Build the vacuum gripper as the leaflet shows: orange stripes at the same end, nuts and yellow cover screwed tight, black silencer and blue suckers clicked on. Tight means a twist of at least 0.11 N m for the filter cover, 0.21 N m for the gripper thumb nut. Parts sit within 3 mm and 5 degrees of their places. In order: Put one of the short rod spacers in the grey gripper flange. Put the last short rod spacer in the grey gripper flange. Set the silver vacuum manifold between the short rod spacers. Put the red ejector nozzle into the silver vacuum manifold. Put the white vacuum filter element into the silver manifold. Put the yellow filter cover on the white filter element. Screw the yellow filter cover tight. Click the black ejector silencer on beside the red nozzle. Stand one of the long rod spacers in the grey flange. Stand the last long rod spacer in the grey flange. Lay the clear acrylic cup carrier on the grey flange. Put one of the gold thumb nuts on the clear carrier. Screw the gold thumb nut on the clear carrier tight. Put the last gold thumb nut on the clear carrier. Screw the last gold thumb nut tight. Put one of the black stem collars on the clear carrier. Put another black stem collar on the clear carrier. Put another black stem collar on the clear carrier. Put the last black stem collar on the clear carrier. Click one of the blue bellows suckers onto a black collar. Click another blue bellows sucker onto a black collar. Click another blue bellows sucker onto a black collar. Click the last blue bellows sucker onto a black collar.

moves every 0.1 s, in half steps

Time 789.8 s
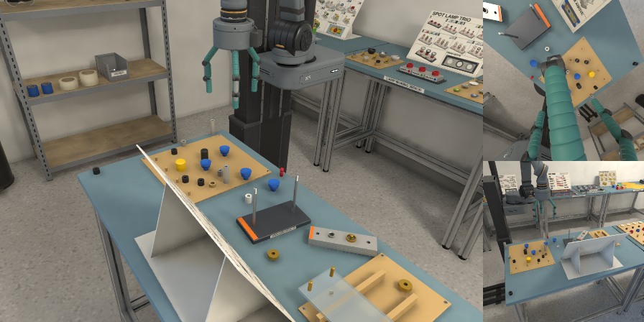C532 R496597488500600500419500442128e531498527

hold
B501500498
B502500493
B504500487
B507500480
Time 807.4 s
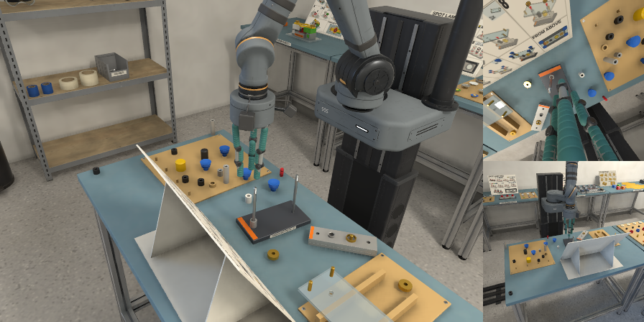C532 R507628447500600500426500567032e541505452

R466532583500484500500
R461534590500484500500
R463536594501484499500
R463536594503482500500
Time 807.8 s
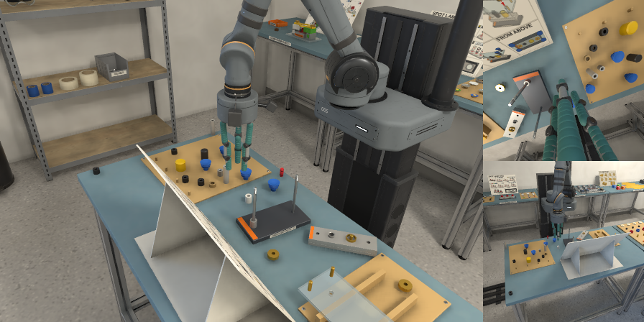C532 R500634464501600500419501558032e527508463

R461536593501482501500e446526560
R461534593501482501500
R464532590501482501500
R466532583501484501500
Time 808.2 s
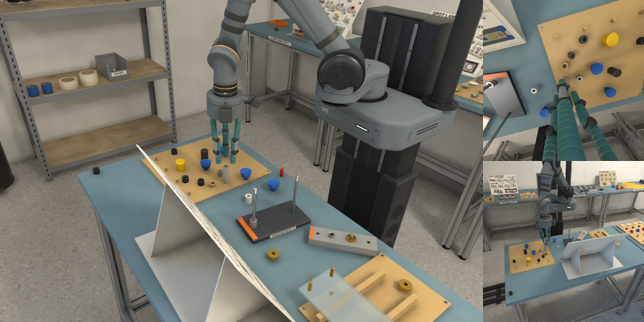C532 R491643486500600500411500545032e515514477

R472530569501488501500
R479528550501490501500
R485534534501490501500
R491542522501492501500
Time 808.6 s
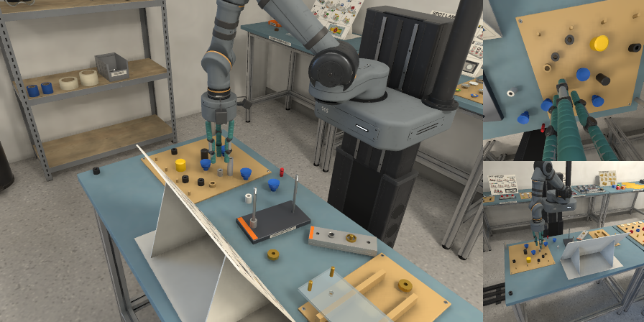C532 R487650496500600500407500537032e507520487

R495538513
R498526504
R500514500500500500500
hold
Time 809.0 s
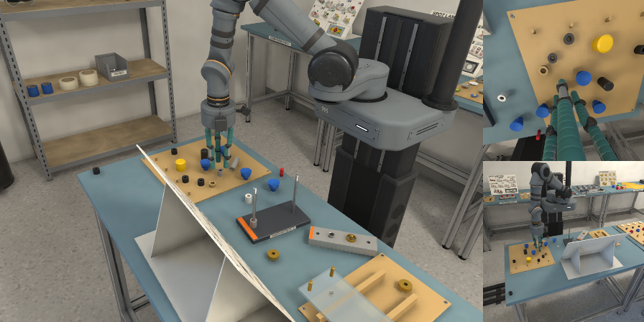C532 R486656497500600500407500536032e503525490

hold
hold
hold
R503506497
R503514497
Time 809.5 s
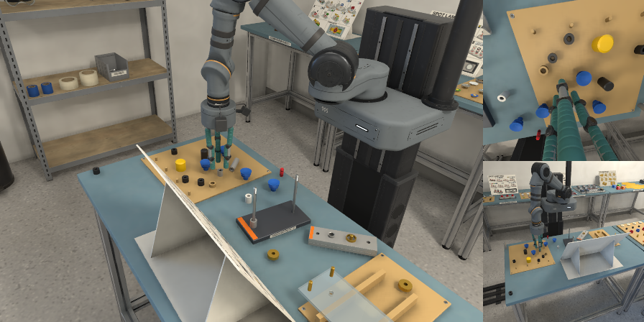C532 R487656497500600500407500537032e503526490

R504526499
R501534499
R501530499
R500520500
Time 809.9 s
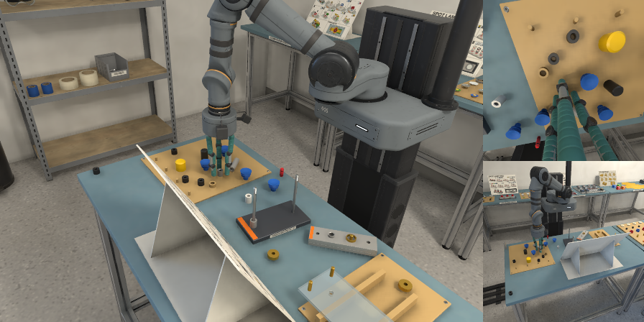C532 R487662497500600500407500537032e500531491

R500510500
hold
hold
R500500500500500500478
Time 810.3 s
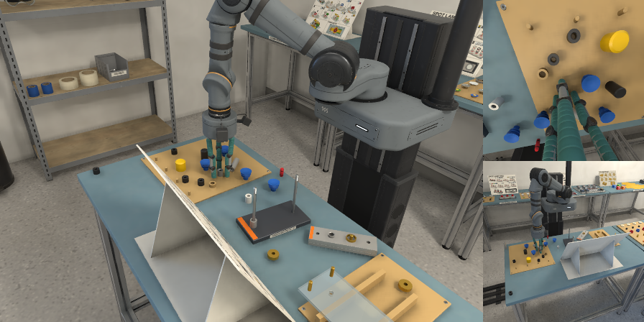C532 R487664497500600500407500537032e499532491

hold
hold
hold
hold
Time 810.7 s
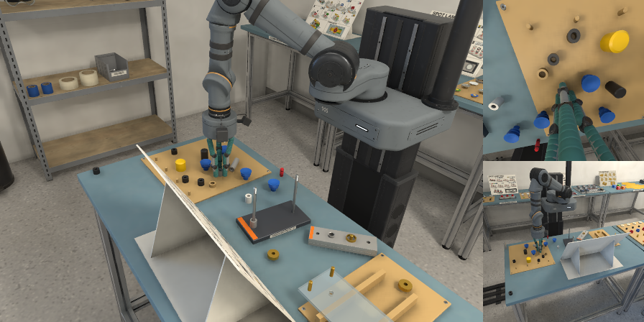C532 R487664497500600500407500537017e499532491

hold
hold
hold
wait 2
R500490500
